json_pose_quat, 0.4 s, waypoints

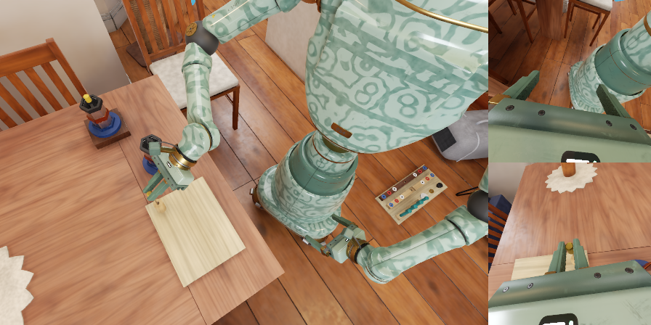R 593 -301 881, 78 -22 -58, -27 -96 0, 15. L 308 127 701, -21 -74 -64, -96 27 0, 110. Base. Camera 666 28 1544, -40 -26 -88, -62 78 5
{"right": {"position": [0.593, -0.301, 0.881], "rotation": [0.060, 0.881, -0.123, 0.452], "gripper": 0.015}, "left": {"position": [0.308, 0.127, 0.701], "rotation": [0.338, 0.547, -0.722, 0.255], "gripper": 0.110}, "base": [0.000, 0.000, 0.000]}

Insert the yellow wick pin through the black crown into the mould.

{"right": {"position": [0.594, -0.301, 0.890], "rotation": [0.061, 0.881, -0.124, 0.452], "gripper": 0.000}}
